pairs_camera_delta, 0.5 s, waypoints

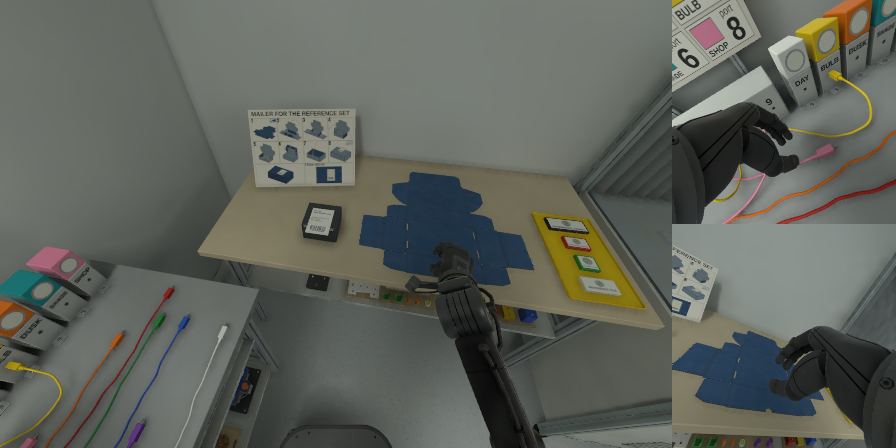R 231 83 596, -2 19 98, 48 -86 17, 21, tips 12 23 104, 20 56 105, 5 56 105, -8 33 55, -18 33 50. L -604 414 412, 4 45 89, 98 15 -13, 21, tips 12 -23 104, 19 -57 106, 6 -56 105, -9 -34 56, -18 -32 50. Base. Head 0 48. Camera 1513, 0 -67 -74

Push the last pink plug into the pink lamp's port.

R: position x=+0 y=+0 z=+1 rotation rx=-0.1 ry=+0.0 rz=+0.0 grip=+1 thumb thumb_x=+0 thumb_y=+0 thumb_z=+0 middle middle_x=+0 middle_y=+0 middle_z=+0 ring ring_x=+0 ring_y=+0 ring_z=-1 little little_x=+0 little_y=+0 little_z=+0 | L: position x=-4 y=+21 z=+11 rotation rx=-0.7 ry=-0.4 rz=-0.9 grip=+1 thumb thumb_x=+0 thumb_y=+0 thumb_z=+0 middle middle_x=+0 middle_y=+0 middle_z=+0 ring ring_x=+0 ring_y=+0 ring_z=+0 little little_x=+0 little_y=+0 little_z=+0
